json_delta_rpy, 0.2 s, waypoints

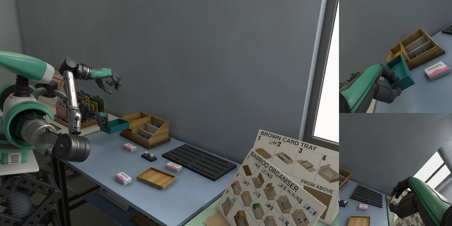R 399 -268 1255, 50 0 -87, 87 1 50, 18, tips 15 30 124, 24 63 125, 7 63 125, -10 41 66, -21 39 59. L 503 188 889, 25 11 -96, -87 -42 -27, 3, tips 15 -36 124, 24 -53 125, 6 -55 125, -10 -43 56, -22 -42 51. Base. Camera -57 -1499 1605, 49 81 -33, 86 -51 1

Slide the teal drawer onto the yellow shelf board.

{"right": {"position": {"x": 0.0, "y": -0.2, "z": -0.1}, "thumb": {"thumb_x": 0.3, "thumb_y": 0.7, "thumb_z": 0.0}, "middle": {"middle_x": 0.0, "middle_y": -0.6, "middle_z": 0.0}, "ring": {"ring_x": 0.0, "ring_y": 0.1, "ring_z": -0.2}, "little": {"little_x": 0.2, "little_y": -0.1, "little_z": 0.0}}, "left": {"position": {"x": 1.9, "y": 0.9, "z": -1.4}, "rotation": {"roll": 0.0, "pitch": 0.0, "yaw": 0.5}, "grip": 0.00, "thumb": {"thumb_x": 3.3, "thumb_y": -16.0, "thumb_z": -5.8}, "index": {"index_x": -3.5, "index_y": 10.3, "index_z": -3.8}, "middle": {"middle_x": -0.9, "middle_y": 8.3, "middle_z": -4.0}, "ring": {"ring_x": -0.1, "ring_y": -0.3, "ring_z": -0.1}, "little": {"little_x": 0.4, "little_y": 0.0, "little_z": -0.1}}, "base": {"forward": 0.1, "left": 0.0, "turn_left": 0.0}}
